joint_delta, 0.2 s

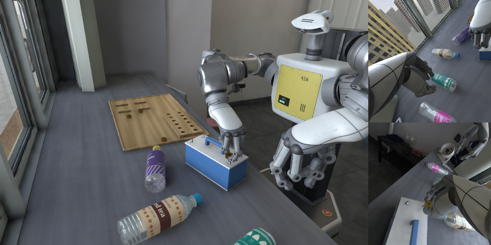R joints 100 14 -68 64 106 -61 -15, 665 228 126, 0 0 -100, 11 99 0, 15, tips 16 34 134, 26 63 135, 6 67 135, -11 46 60. L joints 86 77 -59 71 106 -76 -14, 721 484 233, 0 0 -100, -87 50 0, 24, tips 15 -31 134, 26 -70 135, 7 -71 136, -11 -43 71. Torso joints 482. Base. Camera 1076 702 521, -43 -79 -43, -88 48 0

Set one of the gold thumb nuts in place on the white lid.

R498502498509497504506485t497509497i500496498m500495498r500500500 L500500500500500500500499t500500500i500500500m500500500r500500500 B500500500
